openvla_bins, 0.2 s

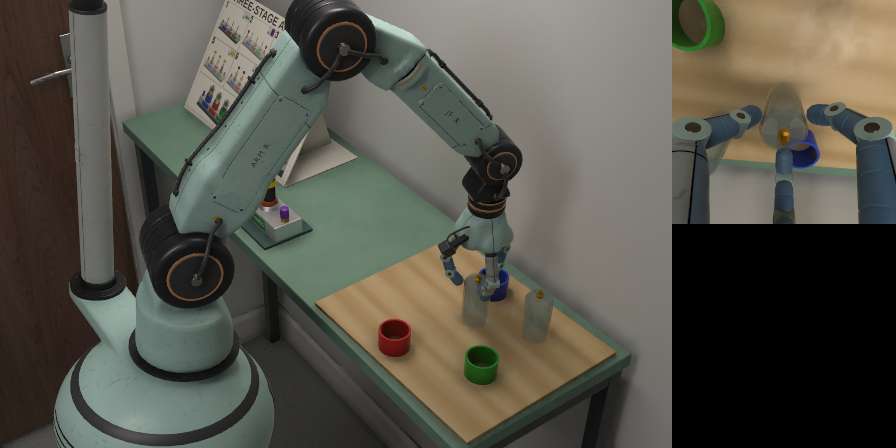R 238 96 1645, 0 81 59, -21 -58 79, 49, tips 0 -32 146, 29 16 146, -28 16 146. Base. Camera 1991, -1 -81 -59

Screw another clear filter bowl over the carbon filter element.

128 128 128 128 128 128 76 128 130 128 126 127 128 129 127 128 128 128 128
